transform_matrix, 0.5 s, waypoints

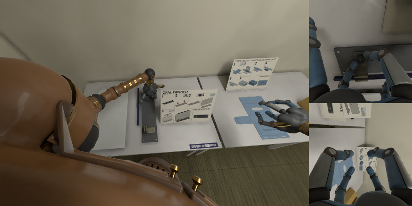R 665 -400 352, 71 41 -57, 71 -41 58, 65, tips 0 -42 179, 42 0 178, 0 42 179, -42 0 179. L 652 338 41, 0 -1 -100, -32 -95 1, 30, tips 0 25 179, 146 0 158, 0 -26 179, -142 0 161. Base. Head 26 57. Camera 98 29 922, 48 24 -84, 44 -90 0
right matrix: -0.003 0.706 0.708 0.665 0.815 -0.409 0.411 -0.400 0.580 0.578 -0.574 0.352; gripper: 0.065; thumb: 0.000 -0.042 0.179; index: 0.042 0.000 0.178; middle: 0.000 0.042 0.179; ring: -0.042 0.000 0.179
left matrix: 0.949 -0.316 -0.005 0.652 -0.316 -0.949 -0.005 0.338 -0.003 0.006 -1.000 0.041; gripper: 0.030; thumb: 0.000 0.025 0.179; index: 0.146 0.000 0.158; middle: 0.000 -0.026 0.179; ring: -0.142 0.000 0.161
base: 0.000 0.000 0.000
head: 0.451 1.002

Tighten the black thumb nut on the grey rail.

right matrix: -0.003 0.709 0.706 0.666 0.816 -0.406 0.411 -0.400 0.578 0.577 -0.577 0.351
left matrix: 0.949 -0.316 -0.005 0.652 -0.316 -0.949 -0.005 0.336 -0.003 0.007 -1.000 0.041; gripper: 0.009; thumb: 0.000 -0.003 0.162; index: 0.138 0.000 0.164; middle: 0.000 0.014 0.153; ring: -0.137 0.000 0.165
